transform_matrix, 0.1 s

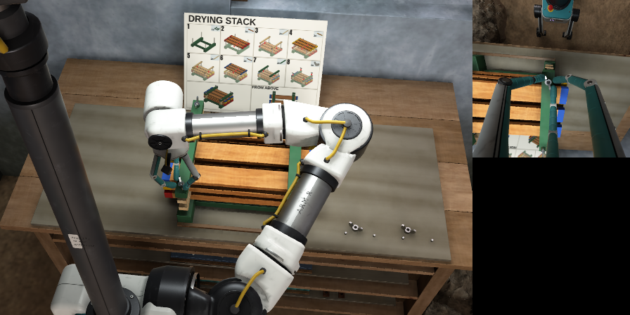R 432 -17 178, 0 0 -100, 43 90 0, 18, tips 0 -20 199, 9 5 197, -9 12 198. Base. Camera -296 -253 1302, 59 7 -81, 10 -99 -1
matrix: -0.905 0.426 -0.001 0.432 0.426 0.905 -0.002 -0.017 0.000 -0.003 -1.000 0.178; gripper: 0.018; thumb: 0.000 -0.020 0.199; index: 0.009 0.005 0.197; middle: -0.009 0.012 0.198
base: 0.000 0.000 0.000

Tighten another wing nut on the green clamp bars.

matrix: -0.851 0.525 -0.002 0.432 0.525 0.851 -0.001 -0.016 0.001 -0.002 -1.000 0.178; gripper: 0.014; thumb: 0.000 -0.016 0.198; index: 0.011 0.006 0.198; middle: -0.011 0.007 0.198
